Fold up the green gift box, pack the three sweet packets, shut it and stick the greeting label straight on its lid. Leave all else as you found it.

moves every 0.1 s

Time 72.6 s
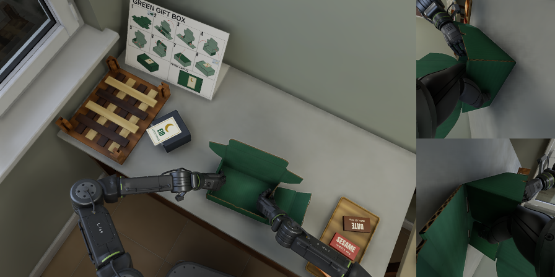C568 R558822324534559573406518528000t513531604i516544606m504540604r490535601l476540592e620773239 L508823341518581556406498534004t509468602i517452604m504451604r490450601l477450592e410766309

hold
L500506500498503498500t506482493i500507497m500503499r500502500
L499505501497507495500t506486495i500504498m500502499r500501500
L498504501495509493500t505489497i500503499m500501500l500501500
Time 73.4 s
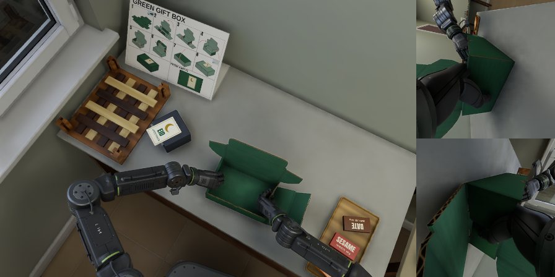C568 R558822324533559574406518528000t513531604i520543606m504540604r490535600l476540592e620773239 L508822341537581546413513547008t508472603i517452604m504451605r490451602l477450592e408765308

Ri497491497 L499510501498505492500t505493499
L500512499501500500500e503500502
L502513499503496506500m500499500e511480511
Ri499489496r502496497 L502512497505495509500t505491498
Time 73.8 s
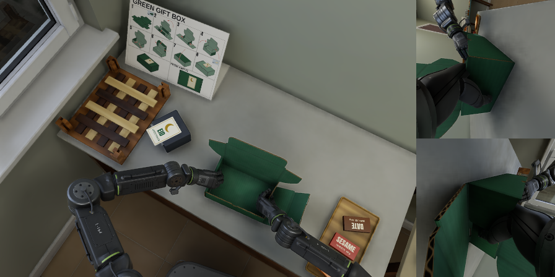C568 R558822324534559573406519529000t513531604i517544606m504540604r489535601l476540592e619773240 L508823341533582547411511545009t508472604i517450604m504450605r490451602l477450592e409764308

L503512497505494509500t505492498
L504511497505495507500
L503509498505496505500t505491498i500501500m500501499l500501500
Ri499491496m500498499r501497499 L502506500505496504500
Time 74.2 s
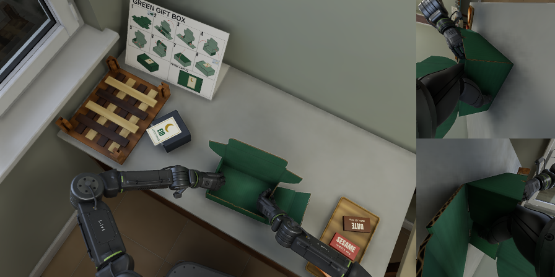C568 R558822324534559573406518528000t513531604i519543606m504540604r490535600l476540592e619773240 L508824340523583551408501540009t508472604i517451604m504450604r490451602l477451592e412758311

L501502501505496503500t505492498m500501500
L501501502504497502500
Ll500501500
hold
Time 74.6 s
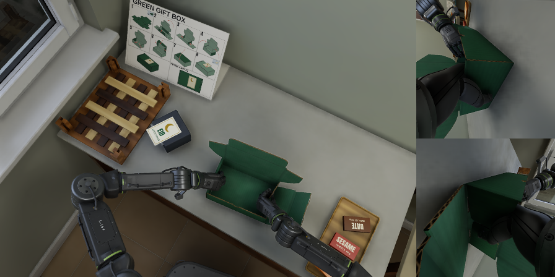C568 R558822324534559573406518529000t513530604i519543606m504539604r490534600l476540592e620773239 L508824341519582554407498537007t510471603i517451604m504451604r490451602l477452592e412760311

hold
hold
R500500500t500509497i499496499m500499500r500499499 Lt504486495i500504499m500502499
R500499500t499500500i500501500m500499500r500499500 Lt505476490i500509497m500505498r500502499
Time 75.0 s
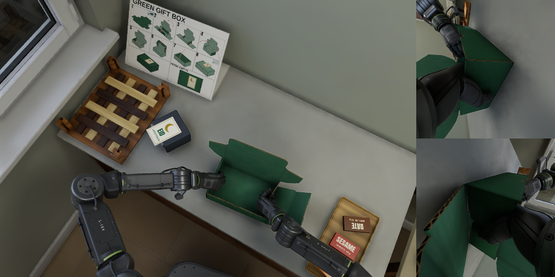C568 R558822324534559573406518528000t513529604i519543606m504539604r490535600l476540592e620773239 L508824341519582554407498537006t511470603i517452604m504451604r490451602l477452592e412760311

Rt500499500m500501500r500501500l500501500 Lt506472486i499511495m500506497
Rt500499500i500502501m500502500r500502500l500502500 Li499512495m500507497l500502499
Rt500499500i500503501m500503500r500503500l500503500 Lt505473486l500503499
R499499499t500498499i500504501m500504500r500504500l500504500
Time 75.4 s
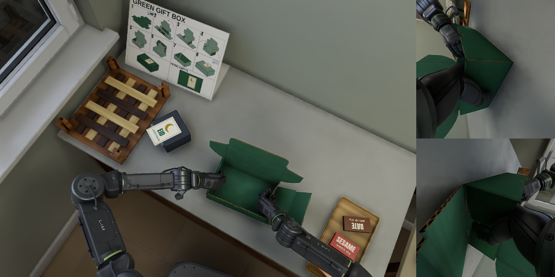C568 R558821324533559574406518528004t513527605i519545606m504541604r490537600l476543592e620773239 L509824341519582554407497537004t511469603i517452604m503452604r490451601l477452592e412760311

R500496499t499492499i500511500m500510500r499510501l499513501
R500491498500501500500t499485499i499514500m500517501r499519502l499517500
R500487498497502504500t499482500i499516499m500514501r499521502l500516500 L500502500
R500483497494503508500t500490501i499511499m500513501r500514501
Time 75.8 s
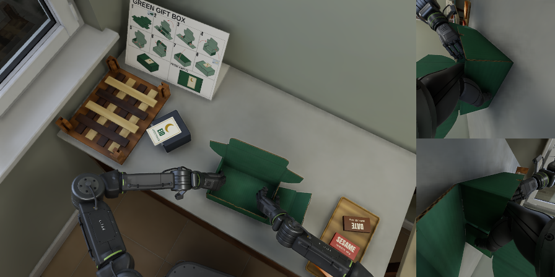C568 R558819324533561572406517529035t512511604i518560606m504558605r489557603l476560593e620772239 L509824341519582554407497537004t510469603i517452604m503452604r490451601l477452592e412760311

R501479496491505512500t500499501r501509500l501507499
R501476495489506515500t500504500r501505500
R503474495488507516500t500505500
R504474494487507517500
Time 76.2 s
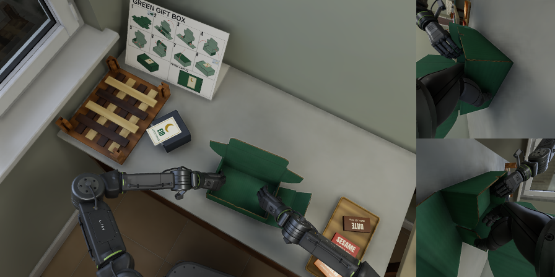C568 R559812322527574562406506534037t512514604i518564606m504563605r490563603l476565592e622766238 L509824341519582554407497537004t510469603i517452604m503452604r490451601l477452592e412760311

R507474494486508517500
R509475493486507518500
R512476493487507518500
R515477492487507518500
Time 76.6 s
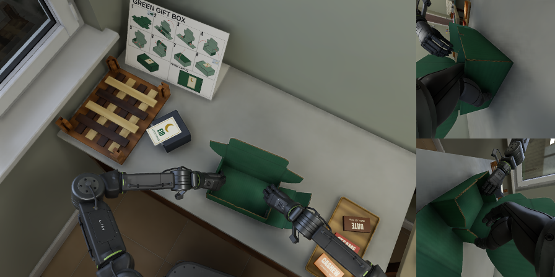C568 R561804320516586548409493542036t513515605i518564606m504564605r490563603l476565592e624760235 L509824341519582554407497537004t510469603i517452604m503452604r490451601l477452592e412760311

R520478490487506518500
R525480488487506519500
R531483485488504520500
R536485484489503520500
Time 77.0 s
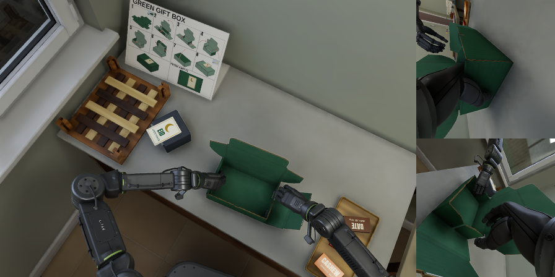C568 R569798315499594534415481549036t513515605i518564606m504564605r490563603l476565592e626757227 L509824341519582554407497537004t510469603i517452604m503452604r490451601l477452592e412760311

R534487485491502517500
R528490487493502514500
R517493492495501509500
hold
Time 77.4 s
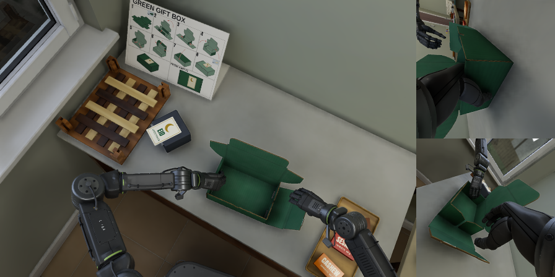C568 R578795311486595527419473552036t513515605i518564606m504564605r490563603l476565592e627757219 L509824341519582554407497537004t510469603i517452604m503452604r490451601l477452592e412760311

hold
R500500499
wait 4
R499500500
hold
hold
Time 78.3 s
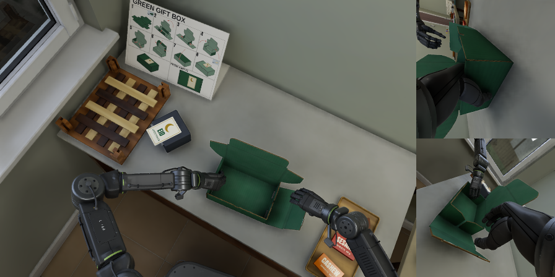C568 R578795311485595526419473552036t513515605i518564606m504564605r490563603l476565592e627757219 L509824341519582554407497537004t510469603i517452604m503452604r490451601l477452592e412760311

R507501493499499502500
R517501485498498504500
R530503476497497507500
R539504471496495509500
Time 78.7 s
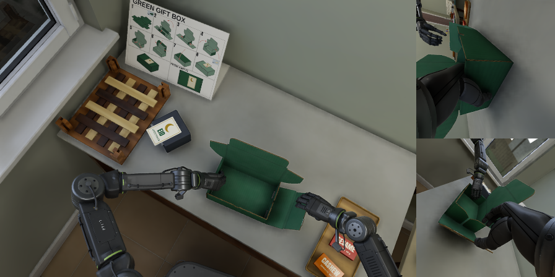C568 R583796308481595524419471551036t513515605i518564606m504564605r490564603l476565592e627757215 L509824341519582554407497537004t510469603i517452604m503452604r490451601l477452592e412760311

R543511473497495512500
R541520481500495514500
R529532494504497516500e499511502
R515540505507498517500e499515515
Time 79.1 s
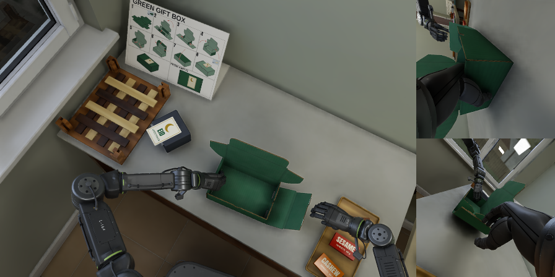C568 R596803301463590522423457547036t513515605i518564606m504564605r490564603l476565592e627759210 L509824341519582554407497537004t510469603i517452604m503452604r490451601l477452592e412760311

R499538512508498515500e498521520 Le502499501
R490530514507499511500e497523519
R488518510505499507500
hold
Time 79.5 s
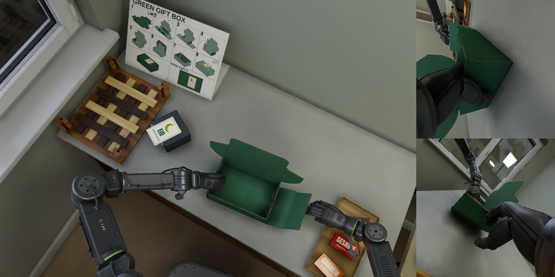C568 R593812305452583528428444542036t513515605i518564606m504564605r490564603l476565592e626765216 L509824341519582554407497537004t510469603i517452604m503452604r490451601l477452592e412759311

hold
Lt504473487i500513495
R499500500
hold
R494497502501500502500t500497500i500503500m499503500r500504500l500503500
R485492506503499506500e498509505
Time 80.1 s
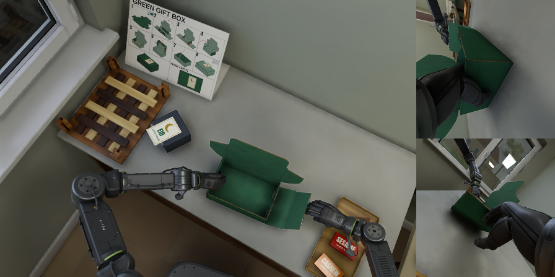C568 R593812306451582529429443542037t512514605i518564606m504564605r490564603l476566592e626766217 L509824341519582554407497537004t510469603i517453604m503452604r490451601l477452592e412759311

R478488509505498508500t500496500i500504500m500505500r500505500l500505500e496516505
R477487510505498508500t500496500i500504500m500504500r500504500e496517507
R479487509504498507500e496516506
R481488508504498506500e496515506
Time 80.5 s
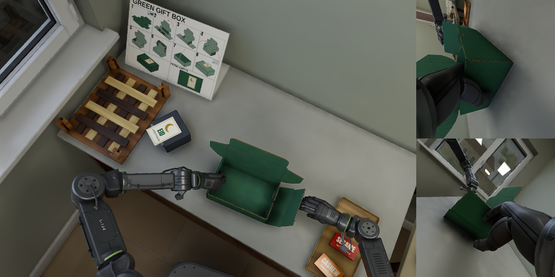C568 R586808309444576531433436537047t512510605i518569606m503569605r490570603l476571592e625771218 L509824341519582554407497537004t510469603i517453604m503452604r490451601l477452592e412759311

R478488509504498507500t500496500i500503500m500505500r500503500l501502500e494518507
R472489512505498508500e492523510
R467492514505498510500t500496500i500504500m500507500r500504500l500504500e488531513
R465495516506497510500t500496500i500504500m500507500r500504500l500504499e485535516
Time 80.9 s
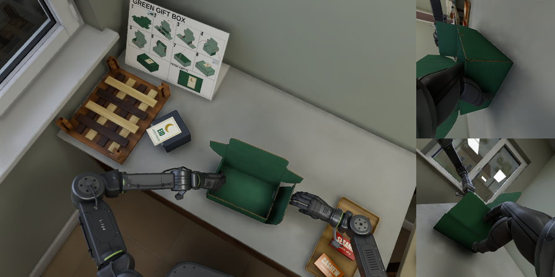C568 R579805312438571533437430533053t512506605i518571606m503573605r490572603l477573592e623777221 L509824341519582554407497537004t510469603i517452604m503452604r490451601l477452592e412759311

R465500516506497511500t500495500i500507500r500505500e481539517
R465504516505497510500i500507499m500502500r500504500l500503499e477541518
R466507516502497505500t500495500i500509499m500503500r500505500l500506498e477536519
R465507516498497495500i500507499e482523522
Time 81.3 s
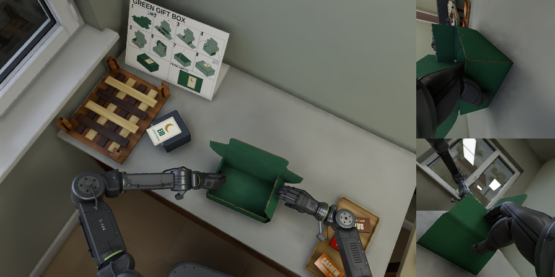C568 R566805318428561534445421526066t512501605i518580605m503579605r490579603l477578591e616790226 L509824341519582554407497537004t510469603i517452604m503452604r490451601l477452592e412759311

R469507515495497486500t500498500i500502500m500501500r500501499l500503499e492505522
R476507511495498480500i500498500e501490519
R483506506496500477500t501501500r500498500l500499500
R490506502497501476500t501508501i500495501m500498500
